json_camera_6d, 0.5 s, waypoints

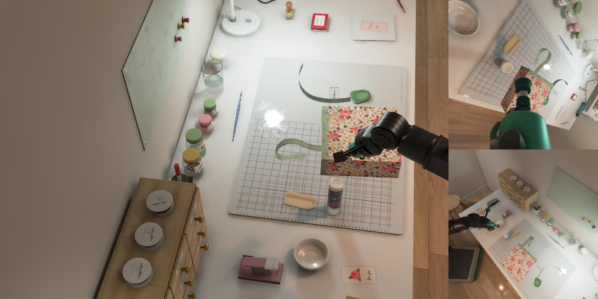R 294 19 1535, -38 31 87, -63 -78 1, 40. Camera 1502, -8 -64 -76
{"arm": {"position": [0.294, 0.019, 1.535], "rotation": [-0.684, 0.542, -0.488, -0.626, -0.780, 0.010], "gripper": 0.040}}

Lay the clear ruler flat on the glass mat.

{"arm": {"position": [0.326, -0.077, 1.711], "rotation": [-0.636, 0.672, -0.380, -0.706, -0.705, -0.066], "gripper": 0.040}}
